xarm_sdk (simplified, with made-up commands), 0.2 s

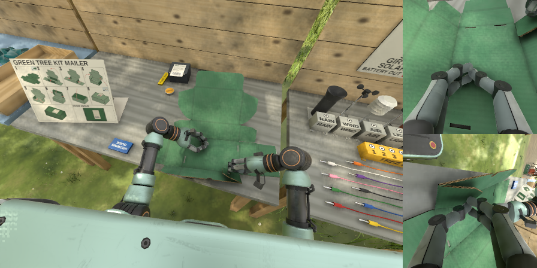R 366 -82 60, 6 69 -72, 0 72 69, 0, tips 0 -6 144, 12 3 146, -12 3 146. L 486 39 24, 14 -76 -64, -99 -4 -17, 0, tips 0 6 145, 12 -3 146, -12 -3 144. Base. Head 7 56. Camera 119 8 661, 55 7 -83, 12 -99 0
right.set_servo_cartesian([366.4, -81.9, 60.2, 135.9, 2.8, 177.6])
right.set_gripper_position(0)
right.move_thumb(0.0, -5.6, 144.5)
right.move_index(11.5, 2.7, 145.7)
right.move_middle(-11.5, 2.8, 146.0)
left.set_servo_cartesian([486.1, 38.9, 23.8, -165.1, -48.9, -99.2])
left.set_gripper_position(0)
left.move_thumb(0.0, 5.9, 144.6)
left.move_index(11.5, -2.8, 145.8)
left.move_middle(-11.5, -2.6, 144.1)
base.move(0.0, 0.0, 0.0)
head.move(6.9, 56.2)

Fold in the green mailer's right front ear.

right.set_servo_cartesian([367.6, -81.6, 59.6, 135.9, 2.6, 177.6])
right.move_thumb(0.0, -4.4, 143.9)
right.move_index(11.5, 1.3, 145.9)
right.move_middle(-11.5, 1.0, 145.2)
left.set_servo_cartesian([482.7, 40.1, 9.2, -167.4, -48.4, -97.6])
left.set_gripper_position(1)
left.move_thumb(0.0, 4.9, 143.9)
left.move_index(11.5, -2.4, 145.4)
left.move_middle(-11.5, -1.0, 145.7)
base.move(-0.1, 0.0, 0.0)
head.move(6.8, 56.2)
